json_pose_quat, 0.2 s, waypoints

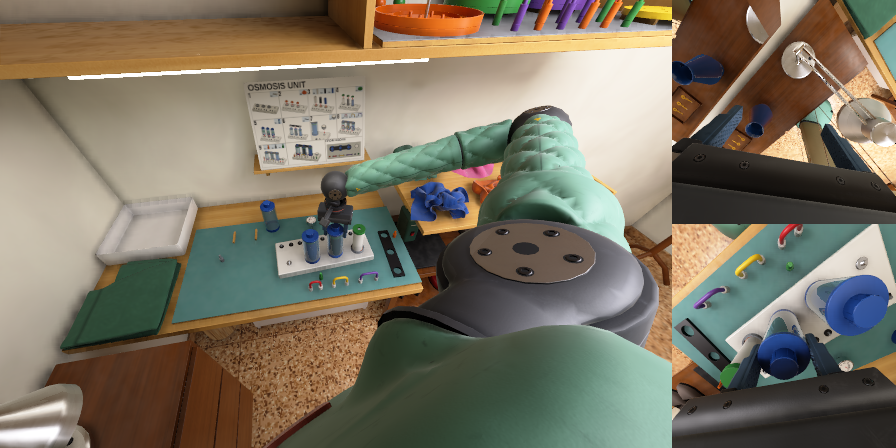R 555 -459 163, 0 0 -100, 79 61 0, 59. L 470 494 514, 0 0 -100, 0 -100 0, 110. Base. Head -43 46. Camera 117 -55 835, 50 -47 -73, -68 -73 0
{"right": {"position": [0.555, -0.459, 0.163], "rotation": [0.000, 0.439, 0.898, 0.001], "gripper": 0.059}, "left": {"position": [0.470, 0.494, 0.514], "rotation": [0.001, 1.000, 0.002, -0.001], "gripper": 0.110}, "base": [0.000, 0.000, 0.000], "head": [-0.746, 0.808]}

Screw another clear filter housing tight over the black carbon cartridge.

{"right": {"position": [0.554, -0.458, 0.161], "rotation": [0.000, 0.642, 0.767, 0.001], "gripper": 0.049}, "left": {"rotation": [0.002, 1.000, 0.002, -0.002]}, "head": [-0.744, 0.807]}
